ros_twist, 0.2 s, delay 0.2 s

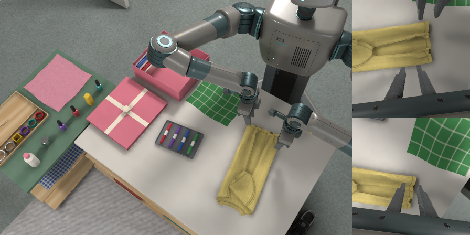R 403 -66 92, 0 14 -99, -100 -1 0, 32. L 467 81 103, 1 -10 -99, -100 -2 -1, 32. Base. Camera 1136 56 1527, -38 -26 -89, -42 90 -8

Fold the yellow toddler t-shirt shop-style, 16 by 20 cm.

right_twist: {linear: {x: 0.000, y: -0.001, z: 0.000}, angular: {x: -0.01, y: 0.01, z: -0.01}}
right_gripper: {position: 0.032}
left_twist: {linear: {x: 0.001, y: -0.002, z: 0.000}, angular: {x: 0.00, y: 0.00, z: 0.00}}
left_gripper: {position: 0.032}
cmd_vel: {linear: {x: 0.000, y: 0.000}, angular: {z: 0.00}}
